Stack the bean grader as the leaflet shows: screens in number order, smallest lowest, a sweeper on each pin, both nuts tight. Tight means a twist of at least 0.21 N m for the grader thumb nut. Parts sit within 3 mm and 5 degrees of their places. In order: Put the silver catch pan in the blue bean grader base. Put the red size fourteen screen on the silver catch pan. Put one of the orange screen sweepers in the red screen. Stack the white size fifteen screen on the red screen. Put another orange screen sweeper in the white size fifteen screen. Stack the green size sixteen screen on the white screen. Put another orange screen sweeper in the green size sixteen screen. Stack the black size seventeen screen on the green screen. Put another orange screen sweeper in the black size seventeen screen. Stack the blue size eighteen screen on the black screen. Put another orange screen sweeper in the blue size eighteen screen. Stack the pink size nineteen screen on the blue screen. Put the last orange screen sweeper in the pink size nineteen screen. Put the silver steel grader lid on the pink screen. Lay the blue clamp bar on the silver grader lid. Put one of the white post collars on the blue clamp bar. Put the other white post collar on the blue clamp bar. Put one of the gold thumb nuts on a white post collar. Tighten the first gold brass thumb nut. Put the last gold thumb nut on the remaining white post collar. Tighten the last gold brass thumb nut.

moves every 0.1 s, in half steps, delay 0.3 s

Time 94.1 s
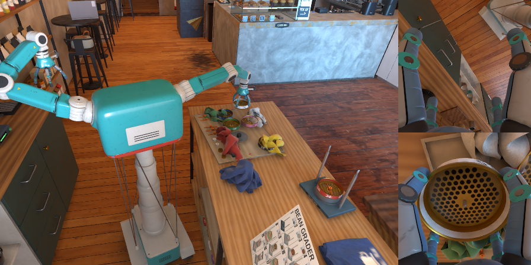C537 R580741679500600500441500420113t500437625i563500625m500563625r437500624e543661623 L302655573501600499590500543126t500573623i573500623m500427623r427500623e283634512

R434426544
R427428531500498500500
R423430521
R419432512500498500500
R416434505
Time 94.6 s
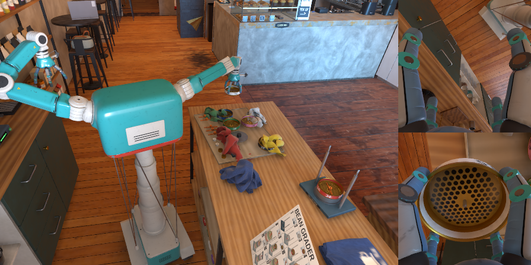C537 R563722693501600500442500419113t500437625i563500625m500563625r437500624e539653627 L302655573501600499590500543126t500573623i573500623m500427623r427500623e283634512

R413434502500498500500
R412436503
R413436502499498502500
R412436499
R412438494500498500500
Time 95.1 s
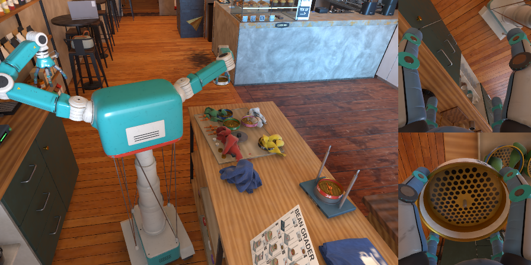C537 R540704696501600500443500418113t500437625i563500625m500563625r437500624e539645624 L302655573501600499590500543126t500573623i573500623m500427623r427500623e283634512

R413438488
R415438482500498500500
R415440477
R415442473500498500500
R416440471i442499491r558499490e479476509
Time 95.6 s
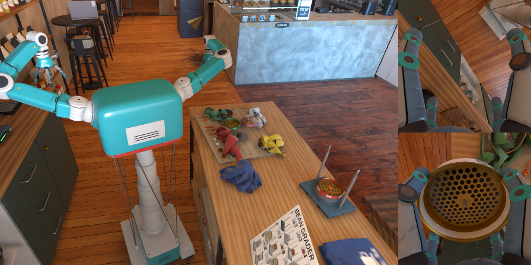C537 R515688695501600500444500417113t500437625i563500625m500563625r437500624e535641626 L302655573501600499590500543126t500573623i573500623m500427623r427500623e283634512

R416440471499498502500i442499491r558499490e473472513
R414442470i442499491r558499490
R414442470500498500500i442499491r558499490
R416440471i442499491r558499490
R416442471500498500500i442498491r558499490
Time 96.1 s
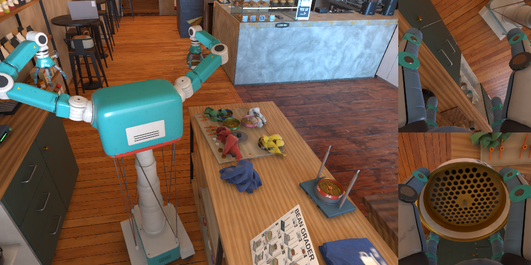C537 R491672688500600500446500416113t500437625i563500625m500563625r437500624e530635629 L302655573501600499590500543126t500573623i573500623m500427623r427500623e283634511

R417444472i442498491r558498490
R429450476500498500500i442498491r558498490
R450464483i442498491r558498490
R472476490i442498491r558498490
Ri442498491r558498490
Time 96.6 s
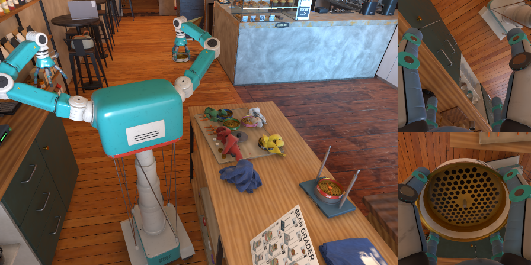C537 R468657681501600500447500415113t500437625i563500625m500563625r437500624e518628634 L302655573501600499590500543126t500573623i573500623m500427623r427500623e283634511

Ri442498491r558498490
Ri442498491r558498490
R501498498i442498491r558498490
Ri442498491r558498490 B498500500
Ri442498491r558498490 B493500498
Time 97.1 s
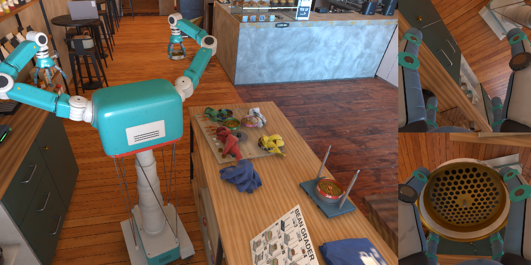C537 R462653680501600500447500415113t500437625i563500625m500563625r437500624e513626636 L302655573501600499590500543126t500573623i573500623m500427623r427500623e283634511

Ri442498491r558498490 B485500496
Ri442498491r558498490 B476500493
Ri442498491r558498490 B469500490
Ri442498491r558498490 B462500488
Ri442498491r558498490 B454500486
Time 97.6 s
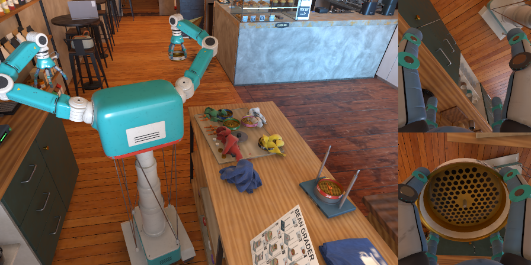C537 R465654676501600500447500415113t500437625i563500625m500563625r437500624e515626632 L303655570501600499591500542126t500573623i573500623m500427623r427500623e284634509

Ri442498491r558498490 B448500484
Ri442498491r558498490 B443499482
Ri442498491r558498490 B439499480
Ri442498491r558498490 L501498498 B435500476
Ri442498491r558498490 B433500474
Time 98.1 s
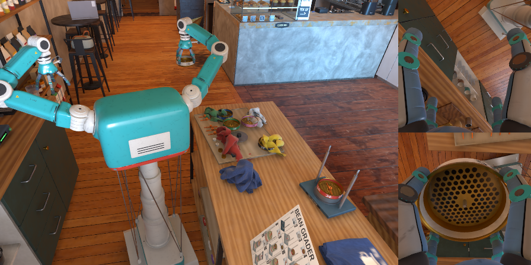C537 R480654651501600500444500417113t500437625i563500625m500563625r437500624e528626608 L315655551501600499592500539126t500573623i573500623m500427623r427500623e292634493

R502496496i442498491r558498490 B431499474
Ri442498491r558498490 B430500472
Ri442498491r558498490 B431500469
Ri442497491r558498490 B433500469
Ri442497491r558497490 B434500467
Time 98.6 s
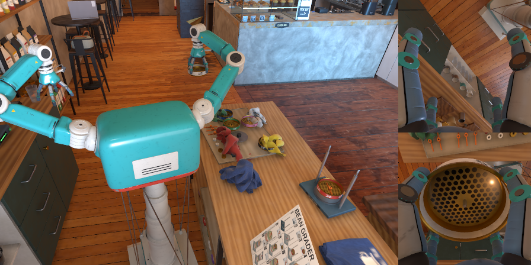C537 R500654614501600500439500420113t500437625i563500625m500563625r437500624e545626569 L330655523501600499594500534126t500573623i573500623m500427623r427500623e304634466

R501496498i442497491r558497490 B438501468
Ri442497491r558497490 B443501468
Ri442497491r558497490 B448500471
Ri442497491r558497490 B454500474
Ri442497491r558497490 B460501474
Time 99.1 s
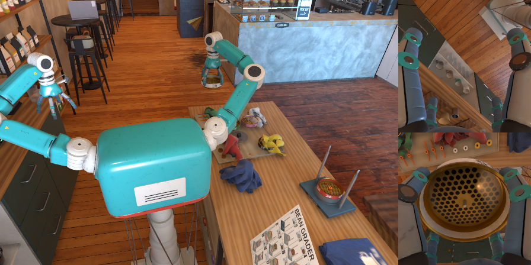C537 R519653575500600500434500424113t500437625i563500625m500563625r437500624e561626528 L343655496500600499596500528126t500573623i573500623m500427623r427500623e314634440

Ri442497491r558497490 B467500475
Ri442497491r558497490 B475500479
Ri442497491r558497490 B484500480
R497498505i442497491r558497490 B492500485
Ri442497491r558497490
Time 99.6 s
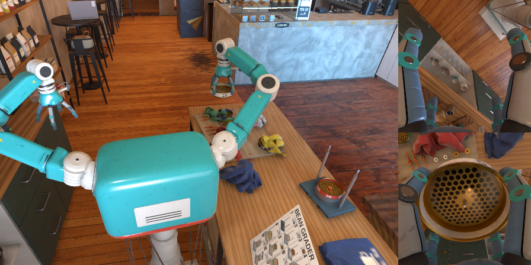C537 R530653551500600500432500427113t500437625i563500625m500563625r437500624e570626500 L351655479500600499597500524126t500573623i573500623m500427623r427500623e320634423

Ri442497491r558497490 L497498501
R500496496i442497491r558497490
Ri442497491r558497490
Ri442497491r558497490
Ri442497491r558497490
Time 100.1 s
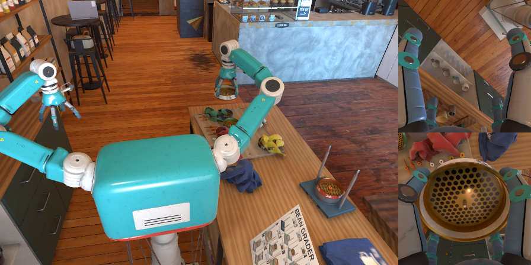C537 R534654547501600500429500429113t500437625i563500625m500563625r437500624e574626492 L353655480500600499598500521126t500573623i573500623m500427623r427500623e321634424

Ri442497491r558497490
Ri442497491r558497490 L501498498
Ri442497491r558497490
Ri442497490r558497490
R512502495i442497490m500441490r558497490
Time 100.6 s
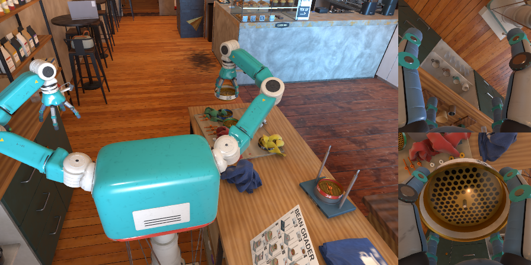C537 R534654547501600500429500429113t500437625i563500625m500563625r437500624e574626492 L353655480500600499598500521126t500573623i573500623m500427623r427500623e321634424

R529510488500498500500i442497490r558497490
R552522478500496500500i442496490r558497490
R572530470500496500500i442496490r558497490
R582534464501496503500i442496490r558496490
R587536460501496503500i441496490r558496490
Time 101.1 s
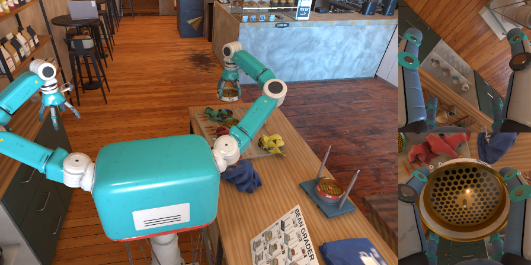C537 R539656545501600500430500429113t500437625i563500625m500563625r437500624e576627490 L353655480500600499598500521126t500573623i573500623m500427623r427500623e321634424

R589534456500494500500i441496490r558496490
R587530455500492500500i441496490r558496490
R587528455500492500500i441496490r558496490
R588528454498494499500i441496490r558496490
R586528453498494499500i441496490r558496490
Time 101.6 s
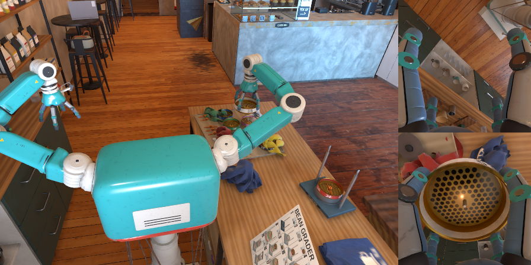C537 R562666535500600500434500425113t500437625i563500625m500563625r437500624e592635475 L354655480500600499598500521126t500573623i573500623m500427623r427500623e321634424

R585528455500494500500i441496490r558496490
R588528454500494500500i441496490r558496490
R588528454500494500500i441496490r558496490
R586526453500494500500i441496490r558496490e512524443
R583524449500494500500i441496490r558496490
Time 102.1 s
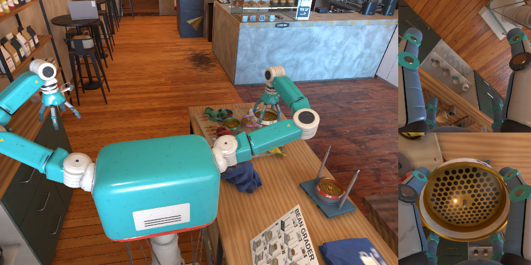C537 R586675522500600500438500421113t500437625i563500625m500563625r437500624e601641456 L354655480500600499598500521126t500573623i573500623m500427623r427500623e321634424

R582518444500494500500i441496490r558496490
R582514439500494500500i441496490r558496490
R579510436500494500500i441496490r558496490e496500444
R579508436501494498500i441496490r558496490e491488445
R578506435501494498500i441496490r558496490e489490451
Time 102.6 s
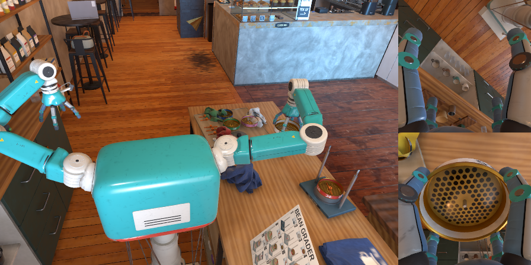C537 R609682507499600500443500418113t500437625i563500625m500563625r437500624e604647440 L354655480500600499598500521126t500573623i573500623m500427623r427500623e321634424

R578506435500494500500i441496490r558496490e489490460
R578506433500494500500i441496490r558496490
R578506433500494500500i441496490r558496490
R578506433500494500500i441496490r558496490
R578506435500494500500i441496490r558496490
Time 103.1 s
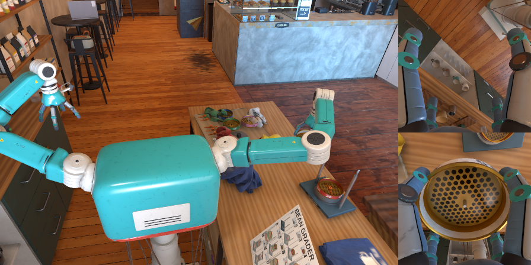C537 R631685489500600500448500414113t500437625i563500625m500563625r437500624e601646426 L353655479500600499598500521126t500573623i573500623m500427623r427500623e321634424

R573516439500494500500i441496490m499441491r558496490
R567528445499494497500i441496490r558496490e504514500
R545534463499496497500i441496490r558496490
R518536483i441496490r558496490
R503524495i441496490r558496490
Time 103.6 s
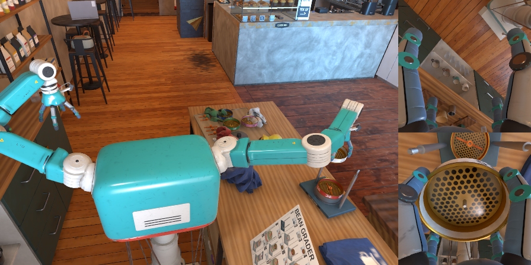C537 R652689471499600500453500412113t500437625i563500625m500563625r437500624e600646422 L354655479500600499598500521126t500573623i573500623m500427623r427500623e321634424

Ri441496490r558496490
Ri441496490r558496490
Ri441496490m499441491r558496490
R500498500i441496490m499441491r558496490
R505510503i441496490r558496490
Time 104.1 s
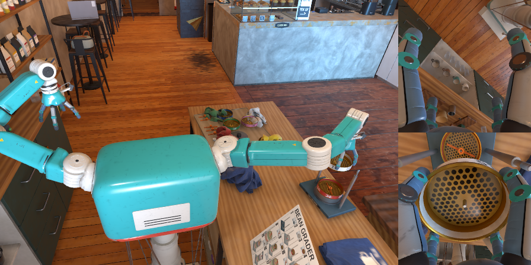C537 R656695468500600500454500411113t500437625i563500625m500563625r437500624e601648422 L353655480500600499598500521126t500573623i573500623m500427623r427500623e321634424

R511528506i441495490r558496490
R520552513i441495490r558496490
R529576518i441495490r558496490
R532590521i441495490r558496490e514532546
R530592520502500501500i441495490r558495490e513538552
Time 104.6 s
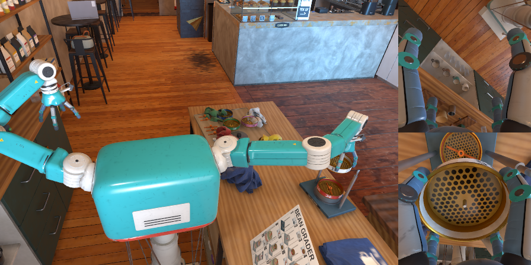C537 R658700468500600500454500411113t500437625i563500625m500563625r437500624e601649423 L353655479500600499598500521126t500573623i573500623m500427623r427500623e321634424

R524572515i441495490r558495490
R517548507i441495490m499442491r558495490
R510534503i441495490m499442491r558495490
R508530502499500497500i441495490m499442491r558495490e502544505 Le500500500
R508532502i441495490m499442491r558495490e499566502
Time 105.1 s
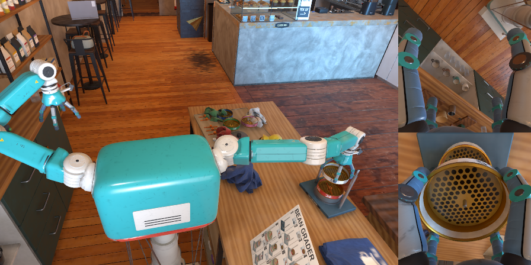C537 R666723473499600500454500411113t500437625i563500625m500563625r437500624e605657435 L354655480500600499598500521126t500573623i573500623m500427623r427500623e321634424

R506538501i441495490m499442491r558495490e497564510
R504546502i441495490m499442491r558495490e495558518
R499550502i441495490m499442491r558495490e493552517
R498536499i441495490m499442491r558495490e496534512
R500520500i441495490m499442491r558495490e496520507
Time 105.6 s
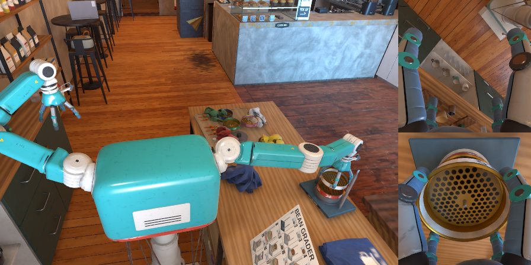C537 R668734474500600500454500411113t500437625i563500625m500563625r437500624e605669439 L354654479500600499598500521126t500573623i573500623m500427623r427500623e321634424

R500512500i441495490m499442491r558495490
R500508500i441495490m499442491r558495490
Ri441495490m499442491r558495490
Rt500538498i441495490m499442491r558495490
R500500500502500501500i441495490m499442491r558495490
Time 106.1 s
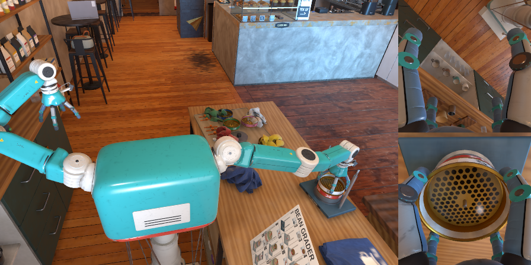C537 R667742474500600500454500411113t500437625i563500625m500563625r437500624e603678442 L353655479500600499598500521126t500573623i573500623m500427623r427500623e321634424

Rt500539498i441495490m499442491r558495490
Ri441495490m499442491r558495490
Rt500528501i457497498m499458499r542497498
Rt500508501i487499502m500488502r512499502
Rt500499500i501500500m500501500r499500500
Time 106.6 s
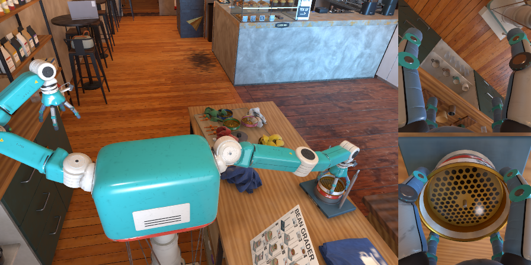C537 R667742474500600500455500411113t500437625i563500625m500563625r437500624e603678443 L353655479500600499598500521126t500573623i573500623m500427623r427500623e321634424

Rt500498500i502500500m500502500r498500500
Rt500497501i503500501m500503501r497500501
Rt500496500i502500501m500503501r497500501
Rt500494499i504500500m500504500r496500500
Ri504500499m500503499r496500499
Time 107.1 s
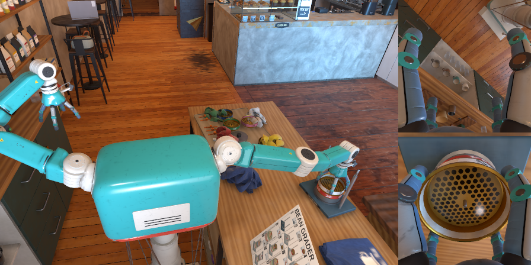C537 R667743474500600500455500411119t500434624i566500624m500567624r434500624e603678443 L353655479500600499598500521126t500573623i573500623m500427623r427500623e321634424

R501494498i504500498
R501476498m500502499
R500458500
R498452499
R499458497
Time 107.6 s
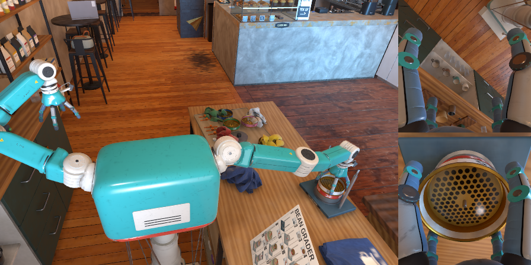C537 R667742474500600500455500411126t500428623i571500624m500571624r429500624e603678443 L353655479500600499598500521126t500573623i573500623m500427623r427500623e321634424

R501476498
R500492500
hold
hold
hold
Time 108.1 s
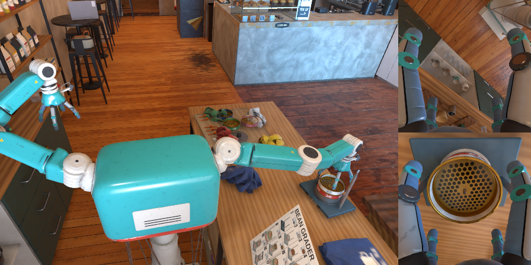C537 R667733474500600500455500411126t500427623i572500623m500572624r428500624e604673440 L353655479500600499598500521126t500573623i573500623m500427623r427500623e321634424

hold
R501498498
R502498496
hold
hold
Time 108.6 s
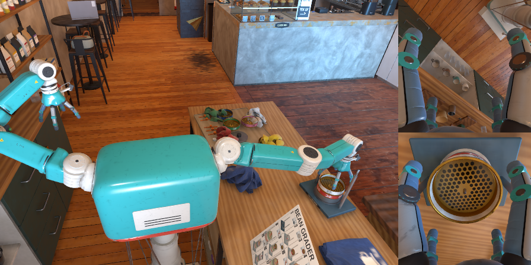C537 R667733474500600500455500411126t500427623i572500623m500572624r428500624e604673440 L353655479500600499598500521126t500573623i573500623m500427623r427500623e321634424

R500494500t500501500i499500500
R500478500t500509500i491500500m500491500r508500500
R500454500t500512500i488500500m500489500r511500500
R500426500t500511499i489500499m500490499r510500499
R498404499t500508500i489500500m500491499r509500499e505464496
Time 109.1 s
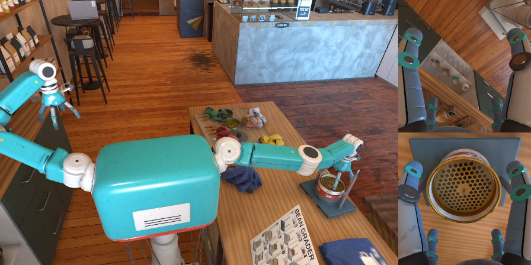C537 R668732474500600500454500411126t500428623i571500623m500572624r428500624e604673440 L353655479500600499598500521126t500573623i573500623m500427623r427500623e321634424

R498394499t500506500i489500500m500490499r510500499
R495394502498498499500t500505500i488500500m500489500r511500500
R481404510498494499500t500505500i489500500m500488500r512500500
R461422522498492499500t500506500i488500500m500488500r512500500
R437452537499486502500t500508500i488500500m500488500r512500500e495480470
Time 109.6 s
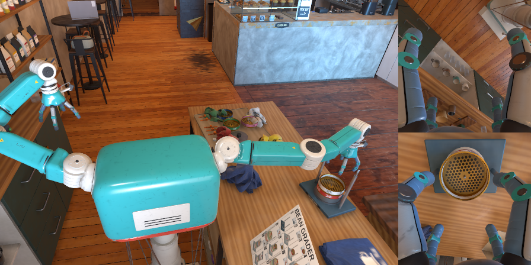C537 R668709474500600501455501411097t500444623i553500623m500554623r446500623e605664438 L353655479500600499598500521126t500573623i573500623m500427623r427500623e321634424

R417484549499480502500t500508500i488500500m500488500r512500500e495476463
R408498553500476500500t500509500i488500500m500488500r512500500e494472468
R406500554500478500500t500509500i488500500m500488500r512500500e494472481
R407500555501480503500t500512500i489500500m500488500r512500500
R407502555501482503500t500512500i494500500m500495500r505500500
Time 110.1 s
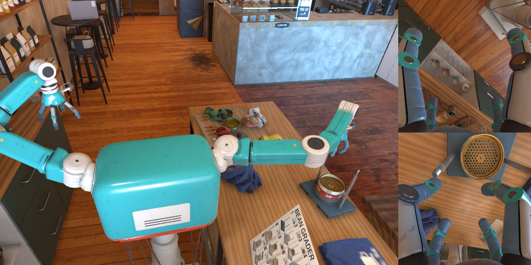C537 R652695484501600500467500406069t500455623i536500623m500537623r463500623e604655432 L353655479500600499598500521126t500573623i573500623m500427623r427500623e321634424

R409506556501482503500t500513500i496500500m500495500r505500500
R410510554500482500500t500504499i494500498m500494498r507500498
R414516552500478500500t500513494i479500490m500477490r523500490
R417520551500472500500t500503499i497500499m500497499r503500499
R417524551501472503500t500512496i487500494m500487494r512500494e503496538
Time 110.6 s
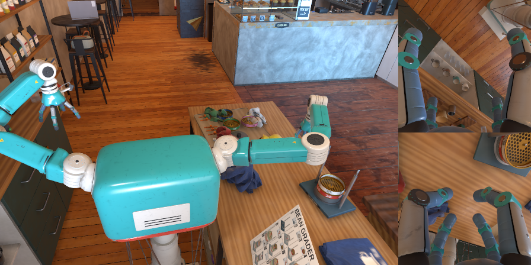C537 R626696500500600500485500401039t500472623i524500623m500525623r475500623e603651431 L353655479500600499598500521126t500573623i573500623m500427623r427500623e321634424

R417526551501476503500t500497503i511500505m500511505r489500505e501494546 L500498500
R413526553500478500500t500497503i510500504e498488551
R413528553500478500500t500495503
R413526553502478501500r495500501
R413528553500478500500
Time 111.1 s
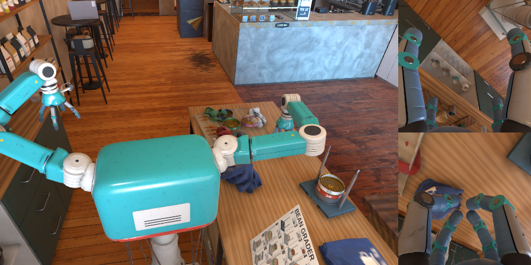C537 R603703514500600499509499400022t500480621i515500621m500516621r484500621e604649441 L353655479500600499598500521126t500573623i573500623m500427623r427500623e321634424

R413528553500478500500
R413526553502478501500
R413526553502476501500
R414526552502478501500
R413526553500478500500
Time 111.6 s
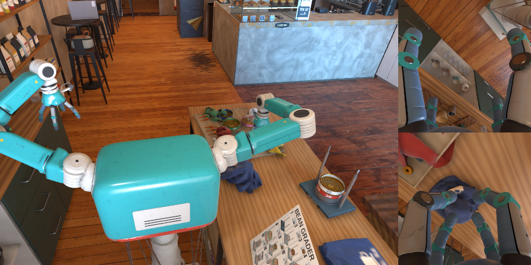C537 R578712530501600499530499405033t500477623i523500623m500523623r477500623e600643461 L353655480500600499598500521126t500573623i573500623m500427623r427500623e321634424

R413526553500478500500e446490585
R413526553502478501500
R413524553502478501500
R414526552500478500500
R417526551500476500500
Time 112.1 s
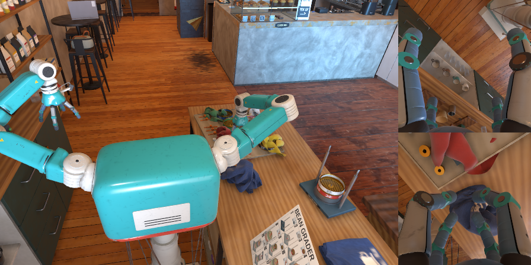C537 R554720545501600499550499413033t500477623i523500623m500523623r477500623e589641484 L353655480500600499598500521126t500573623i573500623m500427623r427500623e321634424

R428522546502474501500
R437520541502472501500
R439526551500476500500
R438534567500482500500
R445540575502486501500
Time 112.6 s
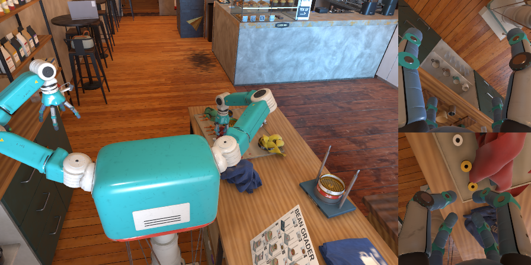C537 R532727560500600500569499427033t500477623i523500623m500523623r477500623e571644504 L353655480500600499598500521126t500573623i573500623m500427623r427500623e321634424

R455542576502486501500
R471532559502488501500
R484520539502490501500
R494508520
hold
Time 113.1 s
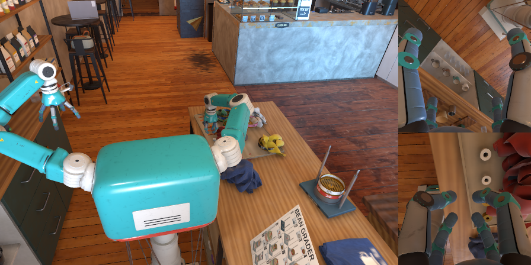C537 R518738579500600499580499440033t500477623i523500623m500523623r477500623e550658517 L353655480500600499598500521126t500573623i573500623m500427623r427500623e321634424

hold
R501496498500500500500
hold
hold
R498496499 B501500500
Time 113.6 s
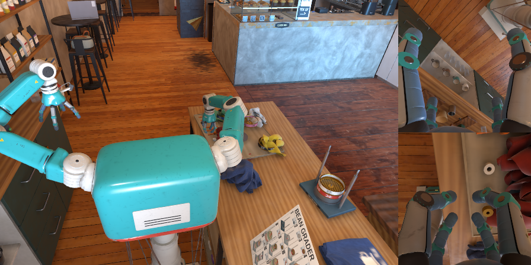C537 R516740583500600500582500442033t500477623i523500623m500523623r477500623e543663519 L353655480500600499598500521126t500573623i573500623m500427623r427500623e321634424

B508500501
B522500504
R500502504 B535500510
B546501517
L497500505 B553502522
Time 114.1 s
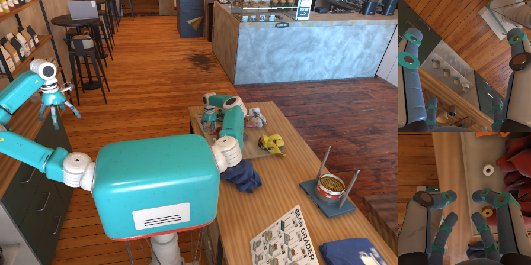C537 R516739584500600500581500442033t500477623i523500623m500523623r477500623e543664521 L353654482500600500598500520126t500573623i573500623m500427623r427500623e321634426

B555503522
L500496491 B552504518
L501496494 B544504512
B533505504
B518506497
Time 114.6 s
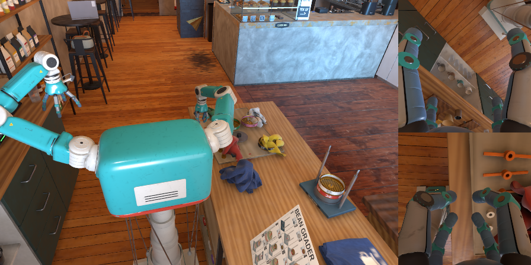C537 R503740614500600500584500446033t500477623i523500623m500523623r477500623e534664549 L345655504501600499597500525126t500573623i573500623m500427623r427500623e316634445

hold
hold
hold
hold
hold
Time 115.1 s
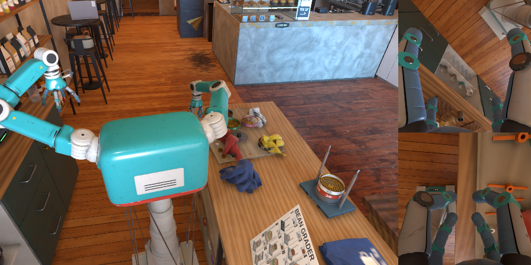C537 R497740626500600500585500448033t500477623i523500623m500523623r477500623e528663564 L341654513500600499596500527126t500573623i573500623m500427623r427500623e312634455

hold
L504496493
hold
hold
R502500501 B500500500
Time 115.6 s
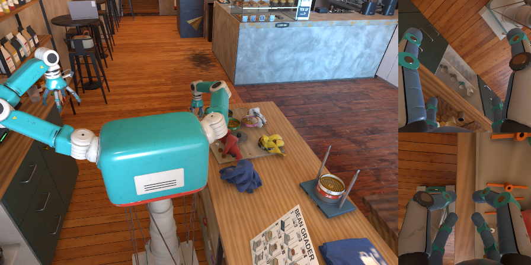C537 R498740626500600500585500447033t500477623i523500623m500523623r477500623e528664564 L341655513500600499596500526126t500573623i573500623m500427623r427500623e312634456

R513504509
R529508518500502500500
R553516524500504500500
R573524520502504501500
R585520497502504501500
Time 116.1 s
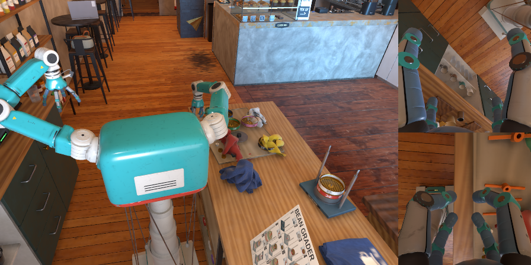C537 R500741627500600500585500447033t500477623i523500623m500523623r477500623e528665564 L341655513500600499596500526126t500573623i573500623m500427623r427500623e312634456

R585512477500506500500
R565508471
R541504479500502500500
R520500488
hold
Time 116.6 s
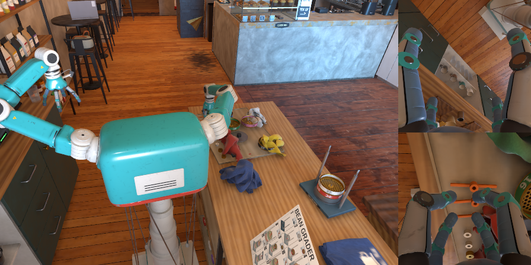C537 R520747627500600500582500443033t500477623i523500623m500523623r477500623e537668562 L341655513500600499596500526126t500573623i573500623m500427623r427500623e312634456

hold
hold
hold
hold
R499496502
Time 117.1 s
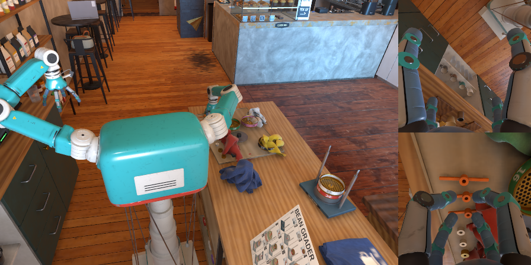C537 R524747625500600500582500443033t500477623i523500623m500523623r477500623e543667561 L341655513500600499596500526126t500573623i573500623m500427623r427500623e312634456

hold
hold
hold
R499516506500502500500
R498538512502506501500
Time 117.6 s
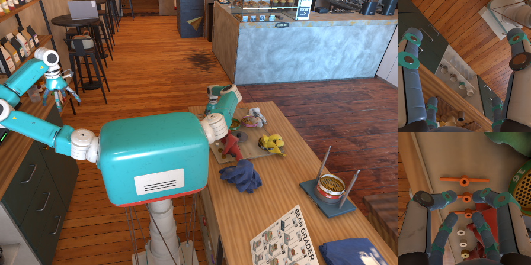C537 R524747626500600500582500443033t500477623i523500623m500523623r477500623e542667561 L341655513500600499596500526126t500573623i573500623m500427623r427500623e312634456

R497556514
R498562512500504500500
R498552504
R500532500
R501512498
